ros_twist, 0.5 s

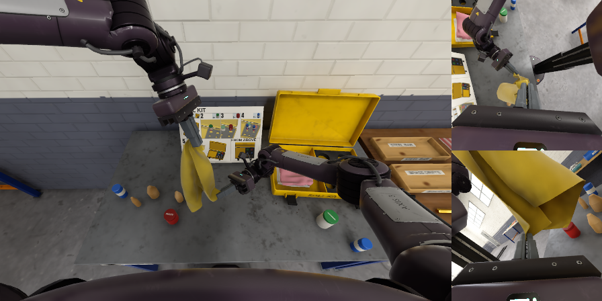R 393 23 211, -55 83 0, 63 42 -65, 2. L 420 73 472, -34 -32 -89, -92 31 24, 2. Base. Head 0 52. Camera 133 0 798, 62 0 -79, 0 -100 0

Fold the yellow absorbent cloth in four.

right_twist: {linear: {x: 0.014, y: -0.035, z: 0.019}, angular: {x: -0.13, y: -0.18, z: -0.09}}
right_gripper: {position: 0.000}
left_twist: {linear: {x: 0.011, y: 0.005, z: -0.002}, angular: {x: -0.05, y: -0.03, z: 0.27}}
left_gripper: {position: 0.000}
cmd_vel: {linear: {x: 0.000, y: 0.000}, angular: {z: 0.000}}
head: {pan: 0.00, tilt: 0.00}
